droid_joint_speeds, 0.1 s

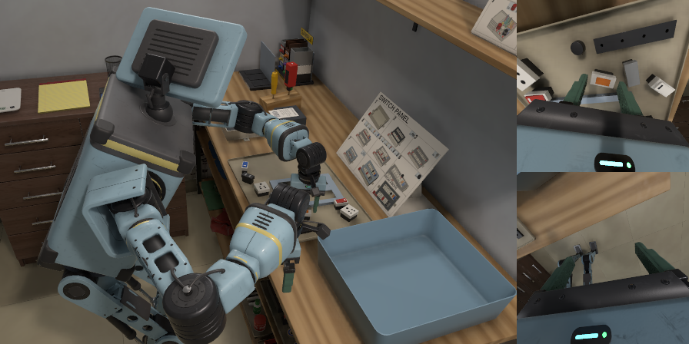R joints 132 72 -92 124 -80 97 -127, 401 -335 193, 0 0 -100, 0 -100 0, 110. L joints 104 14 -82 78 76 -92 -40, 556 43 52, 1 0 -100, -97 23 -1, 54. Torso joints 397. Base. Camera 210 -1068 1027, 13 80 -59, 99 -13 4

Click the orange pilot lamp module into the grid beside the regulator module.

[0.00, 0.00, 0.00, 0.00, 0.00, 0.00, 0.00, 0.00, -0.07, -0.01, -0.03, -0.03, -0.06, 0.07, -0.01, 0.51, 0.000, 0.000, 0.000, 0.00]
